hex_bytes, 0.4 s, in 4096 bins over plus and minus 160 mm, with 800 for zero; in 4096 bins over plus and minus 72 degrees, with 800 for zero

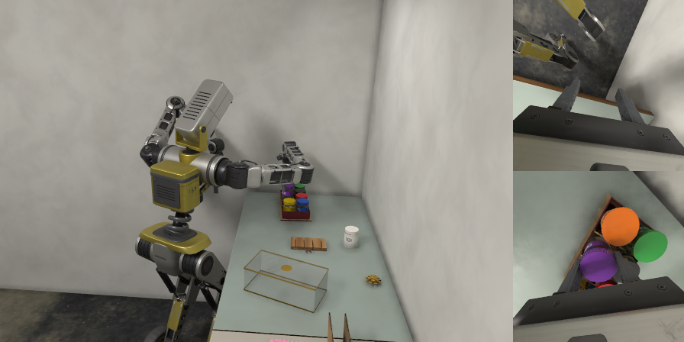R 174 837 2006, 0 100 0, 72 0 69, 55. L -174 805 1911, 0 100 0, 0 0 100, 65. Base. Camera 938, 1 35 94, 100 -2 0

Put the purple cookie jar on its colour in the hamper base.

7FE7FD93F80080080096880080080080080080067D800800800
